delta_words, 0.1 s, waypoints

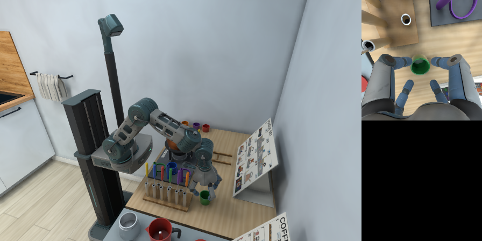R 120 743 645, 10 99 10, 94 -12 32, 69, tips 0 -44 157, 44 0 158, 0 44 157, -44 0 157. Base. Camera 1671, 0 49 87, 100 0 0

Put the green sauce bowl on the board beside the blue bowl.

R down 6 tipaway 0 close 1t500500500i500500500m500499500r500500500 B500500500
